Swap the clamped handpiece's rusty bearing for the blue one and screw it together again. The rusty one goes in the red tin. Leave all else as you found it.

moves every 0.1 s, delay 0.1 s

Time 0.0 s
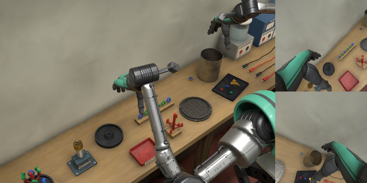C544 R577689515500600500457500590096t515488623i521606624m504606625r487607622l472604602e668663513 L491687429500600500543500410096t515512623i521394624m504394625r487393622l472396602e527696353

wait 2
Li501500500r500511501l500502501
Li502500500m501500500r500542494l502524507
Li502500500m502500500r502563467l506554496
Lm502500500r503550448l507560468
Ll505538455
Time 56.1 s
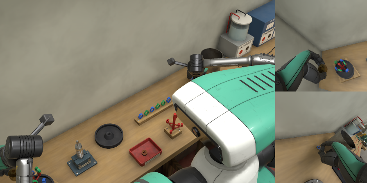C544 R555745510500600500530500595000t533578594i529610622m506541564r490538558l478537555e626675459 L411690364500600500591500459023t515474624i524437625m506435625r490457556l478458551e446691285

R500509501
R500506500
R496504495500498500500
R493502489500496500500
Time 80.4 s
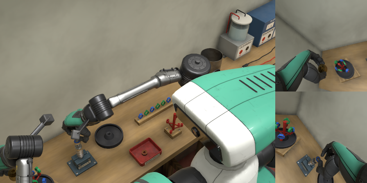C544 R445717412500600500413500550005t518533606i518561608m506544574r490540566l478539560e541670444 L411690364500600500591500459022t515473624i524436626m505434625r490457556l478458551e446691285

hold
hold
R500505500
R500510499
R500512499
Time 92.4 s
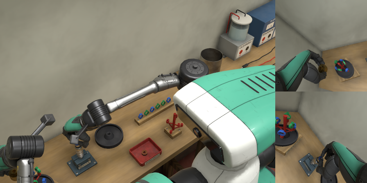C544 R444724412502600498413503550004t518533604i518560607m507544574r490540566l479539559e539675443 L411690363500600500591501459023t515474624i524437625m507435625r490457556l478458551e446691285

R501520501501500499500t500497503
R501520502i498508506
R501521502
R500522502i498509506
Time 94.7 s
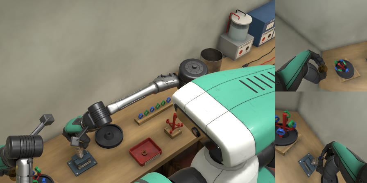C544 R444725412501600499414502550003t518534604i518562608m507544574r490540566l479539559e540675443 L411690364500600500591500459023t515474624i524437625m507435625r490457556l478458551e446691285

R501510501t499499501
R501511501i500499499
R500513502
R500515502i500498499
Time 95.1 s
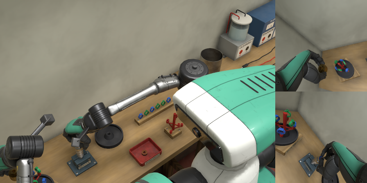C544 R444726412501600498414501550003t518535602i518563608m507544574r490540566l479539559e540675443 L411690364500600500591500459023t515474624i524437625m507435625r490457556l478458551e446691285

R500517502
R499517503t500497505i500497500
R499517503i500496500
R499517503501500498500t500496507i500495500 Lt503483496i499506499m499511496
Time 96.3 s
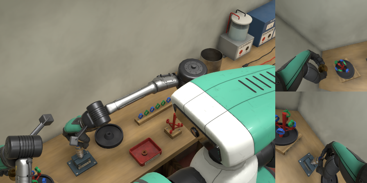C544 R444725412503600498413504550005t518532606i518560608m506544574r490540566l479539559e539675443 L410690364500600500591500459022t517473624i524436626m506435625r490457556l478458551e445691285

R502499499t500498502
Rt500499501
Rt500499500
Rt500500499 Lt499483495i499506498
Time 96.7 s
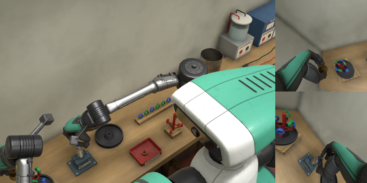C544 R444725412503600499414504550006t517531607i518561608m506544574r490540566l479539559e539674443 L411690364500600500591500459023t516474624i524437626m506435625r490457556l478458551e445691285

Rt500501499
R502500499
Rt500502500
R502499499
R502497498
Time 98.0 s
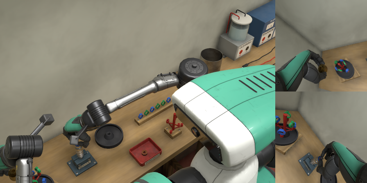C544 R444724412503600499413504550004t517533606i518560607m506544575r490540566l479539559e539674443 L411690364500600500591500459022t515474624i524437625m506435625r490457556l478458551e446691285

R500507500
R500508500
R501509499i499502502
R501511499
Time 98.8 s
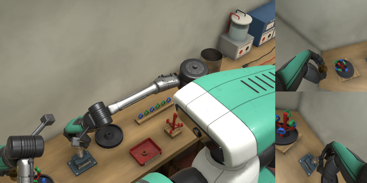C544 R444726412501600499413502550003t517534604i518560605m506544575r490540566l479539559e540675443 L411690364500600500591501459022t515474624i524437625m506435625r490457556l478458551e446691285

R500520500t502498504
Ri498503506
Rt502498505i498504507
Rt502497505
R497502501500500500500t502497505i498505507
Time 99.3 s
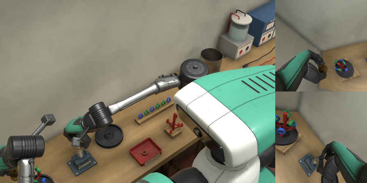C544 R444726412501600499413501550003t517534604i518560605m506544575r490540566l479539559e540675443 L412690364499600500591501459022t515474624i524437625m506435625r490457556l478458551e446691285

Ri498505508
R498504501t502497504 L498501501
R501505500500500499500i500499499
Ri501497496
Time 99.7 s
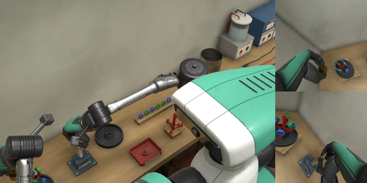C544 R443725412500600498413501550007t518532607i517565613m506544575r490540566l479539559e540675443 L411690364500600500591500459022t515474624i524437625m506435625r490457556l478458551e446691285

Ri501497495
Rt500498502
hold
Lt499483495
Rt500498502
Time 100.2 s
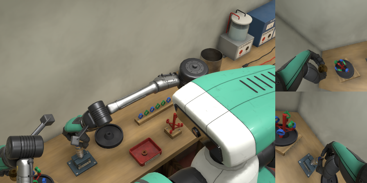C544 R444725412501600498413501550005t518533607i518562608m506544575r490540566l479539559e540674443 L411690364500600500591500459022t515474624i524437625m506435625r490457556l478458551e446691285

R500504500t500495502i500502500
R500500500
R501495499t500494502i500502500
R502487499t499494501i499502500
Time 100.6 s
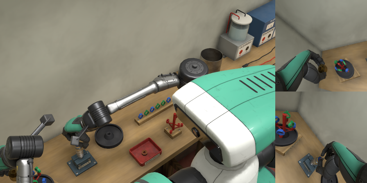C544 R444725412501600498413502550007t518531607i518563608m506544575r490540566l479539559e540674443 L411691364500600500591500459022t514474624i524437625m506435625r490457556l478458551e446691285

R503479500t499498499 L501499501500499500500
R511473503t500501498 L506502508500494500500
R523470508t500503498 L512506516500488500500
R536474515 L515507522499484500500
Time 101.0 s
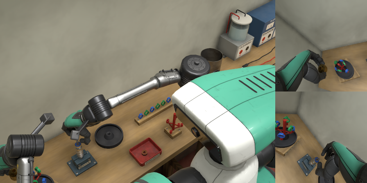C544 R446717412501600499413502550012t517527607i517565608m506544575r490540566l479539559e541671444 L411691365500600500593500462022t514474624i524437625m506435625r490457556l478458551e445689285

R547481519500500500500 L517508524499482499500
R551485520 L517508524500482499500
R552487520 L516508524500482500500
R552487519501500499500 L516508523500481500500
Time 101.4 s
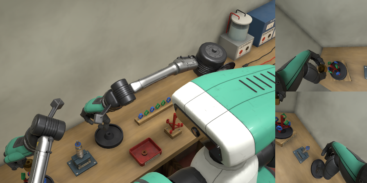C544 R463708419500600499413501550010t518529606i517565608m506544575r490540566l479539559e557666455 L418694375500600499599500487022t514474624i524437625m506435625r490457556l478458551e442673290

R552487520 L516508523500481499500
R552486520 L516508524500482499500
R553487520 L516507524500482500500t501483495
R552487520 L516507524500482500500
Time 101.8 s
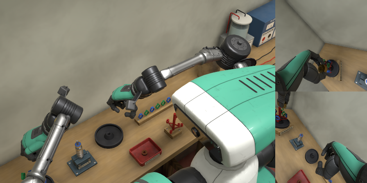C544 R485702428500600500413500550010t518529606i517565608m506544575r490540566l479539559e578665463 L425698385501600499599499514022t514474624i524437625m506435625r490457556l478458551e442653304

R550487519 L516507523500482499500e507472543
R542489516 L516508523500482499500e509476544
R533491512 L515507523500482500500e508484544
R519495507 L515507524500482500500e505494543
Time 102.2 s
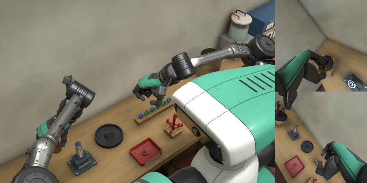C544 R506697435500600500413500550010t518529606i517565608m506544575r490540566l479539559e600667465 L432701396502600499592499540022t514474624i524437625m506435625r490457556l478458551e445641322

R506498503500500500500 L515507524500482500500e505498542
L515508523500482499500e507500540
L514508523500483499500t502483495e501511537
L512511518500486500500e493522529
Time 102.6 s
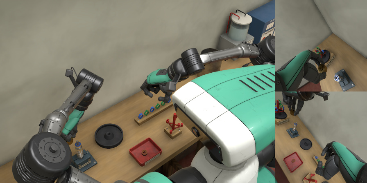C544 R510695437500600500413500550010t518529606i517565608m506544575r490540566l479539559e606667464 L439705406503600499578499563022t514474624i524437625m506435625r490457556l478458551e447639340

L508514512500491500500e490525519
L504510506500495500500e493517510
R500500499
hold
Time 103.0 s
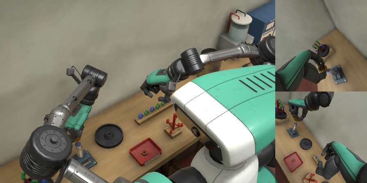C544 R510696437500600499413500550010t518529606i517565608m506544575r490540566l479539559e606667465 L443710412503600498567499574022t515474624i524437625m506435625r490457556l478458551e445647350

hold
hold
R500500500
hold
hold
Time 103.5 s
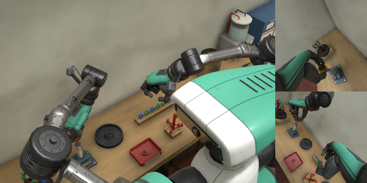C544 R510696437500600499413500550010t518529606i517565608m506544575r490540566l479539559e606667464 L443710412503600498567499574022t515474624i524437625m506435625r490457556l478458551e444647350

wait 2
L501509500501500501500
L502518501502500502500
L501520501
L500516500
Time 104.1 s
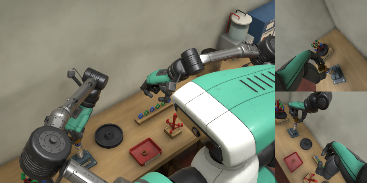C544 R510696437500600499413500550010t518529606i517565608m506544575r490540566l479539559e606667465 L443713412501600500567499574022t515474624i524437625m506435625r490457556l478458551e444648350

L500512500
L501510500
L501509500e497507501
L500508500
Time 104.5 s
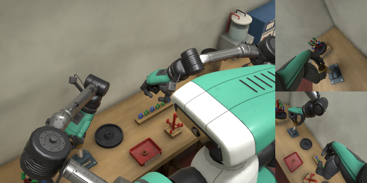C544 R510696437500600499413500550010t518529606i517565608m506544575r490540566l479539559e606667464 L443720412501600500567499574022t515474624i524437625m506435625r490457556l478458551e444650352

L500505500
hold
hold
hold
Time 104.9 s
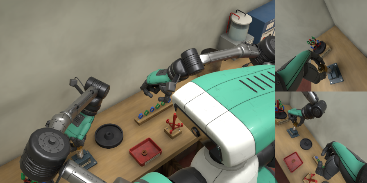C544 R510696437500600500413500550010t518529606i517565608m506544575r490540566l479539559e606667465 L443722412501600500567499574022t515473624i524437625m506435625r490457556l478458551e443652352

L500500500500501501500t501481495i499508498m500512495
L501500500500504501500t501479494m500513494e499502500
L501500500500523501500i498509497e496500489
L501500500500544500500t501479493
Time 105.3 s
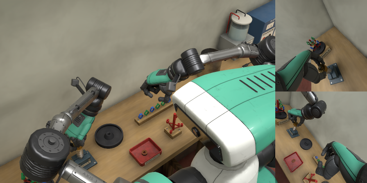C544 R511696437500600499413500550010t518529606i517565608m506544575r490540566l479539559e606667465 L443722412500600500572500570022t515473624i525437626m506435625r490457556l478458551e443652352

L501500500500554500500
L502500500500556500500e489503456
L502500500500557500500
L503500499500557499500
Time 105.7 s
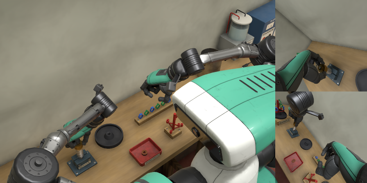C544 R510696437500600499413500550010t518529606i517565608m506544575r490540566l479539559e606667465 L443722413500600500600500499022t515472624i524436625m506435625r490457556l478458551e439652338

L503500499500556499500
L504500499500556500500e496530445
L504500499501555500500e499534451
L503500499501553499500
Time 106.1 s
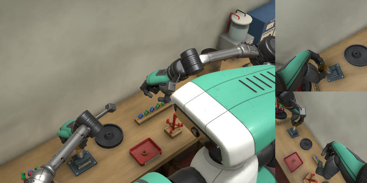C544 R510696437500600499413501550010t518529606i517565608m506544575r490540566l479539559e606667465 L444722412499600499567500426022t514472624i524436625m506434625r490457556l478458551e436660315

L503500499501549499500
L503500499500546499500
L502500500500545499500
L502500499500545499500
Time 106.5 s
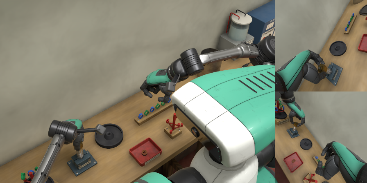C544 R510696437500600499413500550010t518529606i517565608m506544575r490540566l479539559e606667465 L444722412499600500502500400022t513472624i524437625m506434625r490457556l478458551e437668304

L501500499500546499500
L501500499499549499500
L501500499499553499500
L500500499500556499500
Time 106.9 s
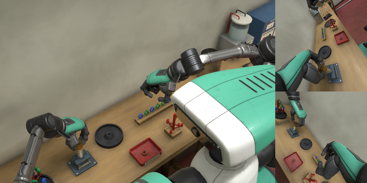C544 R510696437500600500413500550010t518529606i517565608m506544575r490540566l479539559e606667465 L444722412499600500437499422022t514473624i524437625m506435624r490457556l478458551e435668310

L500500499500557499500
L500500500500557499500e502489554
L499500500499555500500
L500499500499538500500
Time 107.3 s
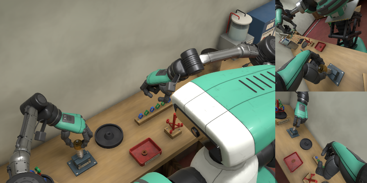C544 R510696437500600500413500550010t518529606i517565608m506544575r490540566l479539559e606667465 L443722411500600501400500494022t515474624i524437625m506435624r490457556l478458551e434664330

L500499500499516500500
hold
hold
L500500500t501481495i499507498m500510496
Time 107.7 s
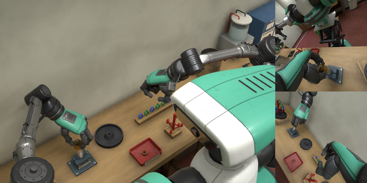C544 R510696437500600500413500550010t518529606i517565608m506544575r490540566l479539559e606668465 L443722412501600500402501518022t516474624i524437625m506436624r490457556l478458551e435663340

L499500501t500492498i500503499m500504498
Lt500501500i500499500m500499500
L499501501500496500500
L500501500500477500500t500502500i499499500m500499500
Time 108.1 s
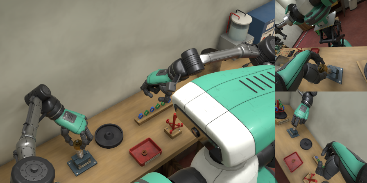C544 R511696437500600500413500550010t518529606i517565608m506544575r490540566l479539559e606668465 L443722412500600500401500517025t516475624i524435625m506434625r490457556l478458551e435663340

L500500499500457500500t500502500i499499500m500498500
L500500499501446500500t500503500i500498500m500497500
L501499499501444500500t500502500
L501499499500443500500t500501500i500499499
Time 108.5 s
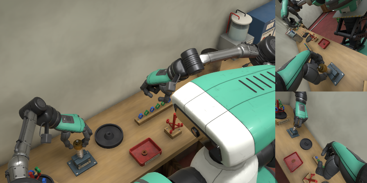C544 R510696437500600499413500550010t518529606i517565608m506544575r490540566l479539559e606668465 L443723412500600500410500456030t516477624i524433625m506431625r490457556l478458551e434664326

L502499500500444500500
L502499500501449500500m500501500
L502499500501454500500
L501499500501457500500t500499500i500497501m500499500r500501502l500500503
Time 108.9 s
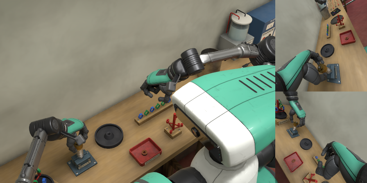C544 R511696437500600499413500550010t518529606i517565608m506544575r490540566l479539559e606668465 L443722411500600500467500406031t516478624i524432625m506431625r490457556l478458551e437664308

L501500500500458500500
L501500500500458500500
L500500500500456500500r500500502l500501501e502484510
L499500500500455501500m500501500e498489519
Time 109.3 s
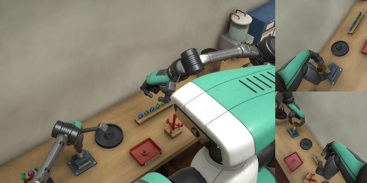C544 R510696437500600499413500550010t518529606i517565608m506544575r490540566l479539559e606668465 L444722412500600500528500404033t516477624i524430626m506429625r490458558l478458554e439659304

L499500500499453501500r500500502
L499500500499449500500m500502500r500501501l501501501e502473544
L500500500500445500500r500501501
L500500501500443501500i500501500
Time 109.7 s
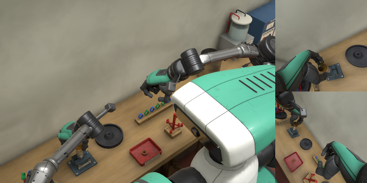C544 R510696437500600500413500550010t518529606i517565608m506544575r490540566l479539559e606667465 L444722412500600500584500446032t516477624i524429626m506430625r490459560l478460555e439651316

L499499501499443501500e507490559
L500499501499443500500r500500501l500500501e501510553
L500500501499443500500t499500500m500499500r500500502l500500502
L500500501499443500500i500499500r500500503e506510542
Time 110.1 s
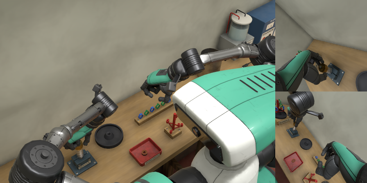C544 R511696437500600500413500550010t518529606i517565608m506544575r490540566l479539559e606667465 L444722412500600501597500526032t516477624i524430626m506431625r490459561l478460556e442647339

L501499501500450500500t499498501i500505500m501503501r500501505l501501504e501518532
L501500500500471499500t500496501i500506500
Lt500496500i500506500m500505500
L500500499500500500500t500494500i500501500m500501500
